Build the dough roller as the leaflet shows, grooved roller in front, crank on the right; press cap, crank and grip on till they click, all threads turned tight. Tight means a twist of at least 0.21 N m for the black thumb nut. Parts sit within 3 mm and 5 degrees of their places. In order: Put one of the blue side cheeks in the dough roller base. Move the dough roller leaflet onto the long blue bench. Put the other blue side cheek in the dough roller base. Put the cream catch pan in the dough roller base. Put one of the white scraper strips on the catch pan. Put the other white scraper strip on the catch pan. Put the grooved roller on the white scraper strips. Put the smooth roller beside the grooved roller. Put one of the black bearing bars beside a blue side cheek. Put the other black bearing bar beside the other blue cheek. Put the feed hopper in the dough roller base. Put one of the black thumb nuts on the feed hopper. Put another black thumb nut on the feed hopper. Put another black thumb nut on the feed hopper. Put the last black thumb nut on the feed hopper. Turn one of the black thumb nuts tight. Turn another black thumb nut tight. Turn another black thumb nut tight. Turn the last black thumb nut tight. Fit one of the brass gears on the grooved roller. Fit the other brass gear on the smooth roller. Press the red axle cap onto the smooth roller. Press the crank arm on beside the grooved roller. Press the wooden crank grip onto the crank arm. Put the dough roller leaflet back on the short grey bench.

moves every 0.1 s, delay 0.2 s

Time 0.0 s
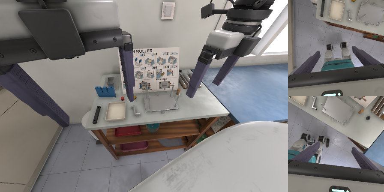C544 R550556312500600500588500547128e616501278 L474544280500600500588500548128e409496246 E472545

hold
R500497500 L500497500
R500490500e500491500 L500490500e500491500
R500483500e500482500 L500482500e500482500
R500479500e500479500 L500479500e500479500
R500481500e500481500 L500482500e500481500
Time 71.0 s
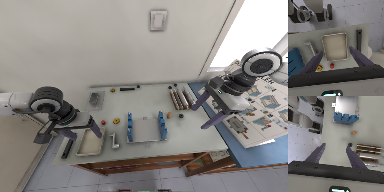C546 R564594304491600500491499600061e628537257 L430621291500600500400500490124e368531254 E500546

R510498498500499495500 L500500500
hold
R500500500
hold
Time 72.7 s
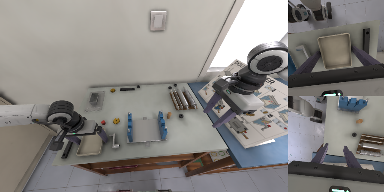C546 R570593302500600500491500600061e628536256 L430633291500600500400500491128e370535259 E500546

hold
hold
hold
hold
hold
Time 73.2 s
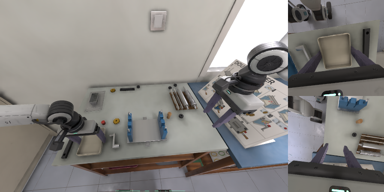C546 R570593302500600500491500600061e628536256 L430633291500600500400500491110e370535259 E500546

L500500500500500500493
L500500500500500500504
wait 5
L500494500500501500500
L499486501500502500500
L497472503500507500500
L496459505500513500500
L499452506500519500500
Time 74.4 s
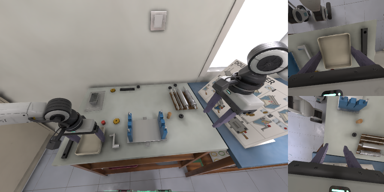C546 R570593302500600500491500600061e628536256 L430627292500600500400500497110e369533256 E500546

L506451507500523500500
L521458507499525501500e511480517
L535468506499525501500e521476531
L546479505500525500500e530477538
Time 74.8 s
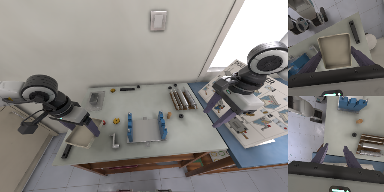C546 R570593303501600500491500600061e628536256 L433606295500600500405500530110e370525257 E500546

L554488504500525499500
L557494502500524499500
L557497502500524499500
L557499503500525499500
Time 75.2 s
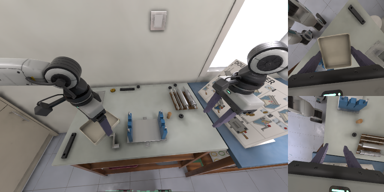C546 R570593302501600500491500600061e628536256 L456599297500600500423500564110e386517275 E500546

L557499504500525499500
L556498506500525499500e551496525
L554498509501524499500e550499520
L547503514501524499500e544506516
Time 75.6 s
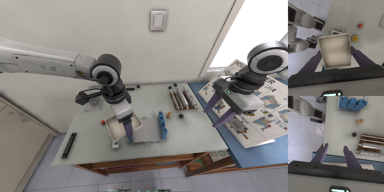C546 R570593302501600500491500600061e628535256 L481599299499600499454501589110e409515290 E500546

L538512519500523499500
L524528518500518499500
L512542514501512499500
L504547509501506499500
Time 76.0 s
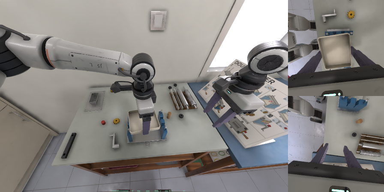C546 R570593303500600500491500600061e628535256 L498605305499600499486501599110e426521296 E500546

L500544504
L499532501
L499518500
L499508500
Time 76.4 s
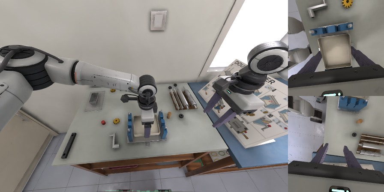C546 R570593302500600500491500600061e628535256 L500623308500600499491501600110e429532298 E500546

hold
hold
hold
L500508500500501500500
L501515500
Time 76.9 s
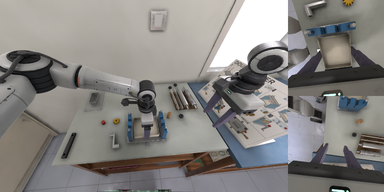C546 R570593302500600500491500600061e628536256 L499625308500600500491500600110e429533298 E500546

L501515500
L501509500
L500504499
L500501500
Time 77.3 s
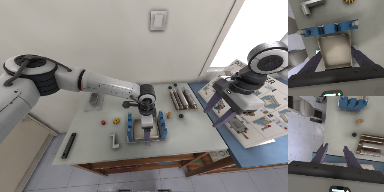C546 R570593302500600500491500600061e628535256 L500630308500600500492500600110e430536298 E500546

hold
hold
L500501500500500500512
hold
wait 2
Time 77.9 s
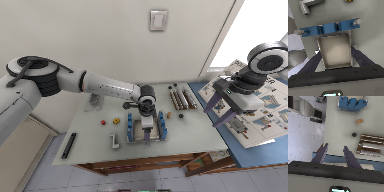C546 R570593302500600500491500600061e628536256 L500631308500600500492500600118e430536298 E500546

L500496500
L500490500
L500485500
L500483500
